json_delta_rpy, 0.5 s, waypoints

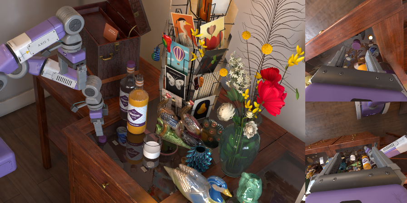R 333 -324 487, 0 0 -100, 0 100 0, 94. L 520 -225 78, 11 -9 -99, 63 78 0, 60. Camera -351 -1406 1450, 54 55 -64, 75 -66 7

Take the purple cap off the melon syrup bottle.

{"right": {"position": {"x": 0.3, "y": -0.1, "z": -0.2}}, "left": {"position": {"x": 7.0, "y": -3.8, "z": -58.1}, "rotation": {"roll": 0.0, "pitch": 0.0, "yaw": 0.1}, "grip": 0.59}}
